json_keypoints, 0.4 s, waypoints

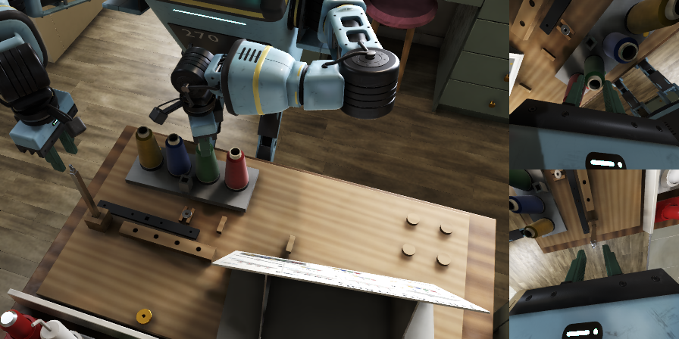R 583 -132 265, 0 1 -100, 100 -1 0, 32. L 397 60 154, 0 -1 -100, -85 -52 1, 35. Base. Camera 985 360 966, -56 -17 -81, -30 95 0
{"right": {"points": [584.0, -133.4, 385.5, 557.5, -132.1, 265.6, 609.2, -132.7, 265.3]}, "left": {"points": [397.2, 61.3, 273.6, 373.8, 45.7, 153.8, 420.3, 74.4, 153.5]}, "base": [0.0, 0.0, 0.000]}

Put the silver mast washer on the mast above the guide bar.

{"right": {"points": [583.8, -133.5, 385.6, 557.4, -132.2, 265.7, 609.1, -132.8, 265.5]}, "left": {"points": [457.0, 57.4, 287.8, 432.4, 43.1, 168.0, 480.7, 68.8, 167.5]}, "base": [-0.1, 0.0, 0.000]}
